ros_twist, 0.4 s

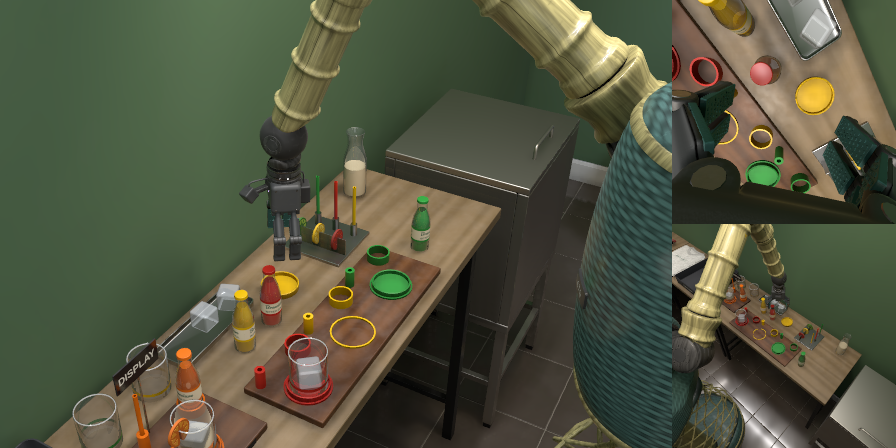R 684 -364 1013, 4 1 -100, 26 -97 0, 102. Base. Camera 463 911 1946, 8 -82 -57, -100 -9 0

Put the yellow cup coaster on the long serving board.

twist: {linear: {x: 0.049, y: -0.147, z: -0.134}, angular: {x: -0.01, y: 0.07, z: 0.01}}
gripper: {position: 0.102}
cmd_vel: {linear: {x: 0.000, y: 0.000}, angular: {z: 0.000}}
